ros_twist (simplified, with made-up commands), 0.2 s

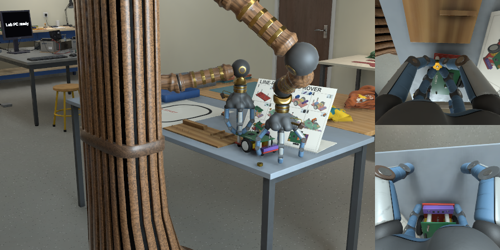R 498 -275 805, 0 0 -100, -66 75 0, 153, tips 0 -86 179, 86 0 179, 1 87 179, -86 0 179. L 476 -53 859, 0 1 -100, 69 72 0, 18, tips 0 19 179, 19 -2 178, -2 -18 178, -18 2 178. Base. Camera -1030 -1513 1467, 61 74 -27, 77 -64 -1

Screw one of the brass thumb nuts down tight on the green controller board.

right_twist: {linear: {x: 0.000, y: 0.000, z: 0.000}, angular: {x: 0.00, y: 0.00, z: 0.00}}
right_gripper: {position: 0.152}
right_thumb: {thumb_x: 0.000, thumb_y: 0.000, thumb_z: 0.000}
right_index: {index_x: 0.000, index_y: 0.000, index_z: 0.000}
right_middle: {middle_x: 0.000, middle_y: 0.000, middle_z: 0.000}
right_ring: {ring_x: 0.000, ring_y: 0.000, ring_z: 0.000}
left_twist: {linear: {x: 0.000, y: 0.000, z: 0.000}, angular: {x: -0.01, y: 0.02, z: -1.79}}
left_gripper: {position: 0.003}
left_thumb: {thumb_x: 0.000, thumb_y: 0.000, thumb_z: 0.000}
left_index: {index_x: -0.003, index_y: 0.005, index_z: -0.002}
left_middle: {middle_x: 0.005, middle_y: -0.005, middle_z: 0.000}
left_ring: {ring_x: 0.000, ring_y: 0.000, ring_z: 0.000}
cmd_vel: {linear: {x: 0.000, y: 0.000}, angular: {z: 0.00}}
